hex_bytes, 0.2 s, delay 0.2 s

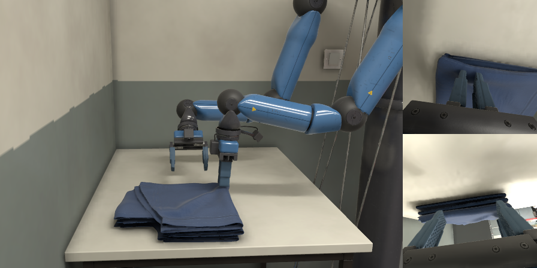R -36 389 1241, 6 69 -72, 100 0 8, 94. L 65 384 1089, -7 100 -1, 7 0 -100, 16. Base. Camera 466, 0 22 97, 100 -1 0

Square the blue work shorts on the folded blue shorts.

80080080080080080000080C7FB8737F4820800D46800800800
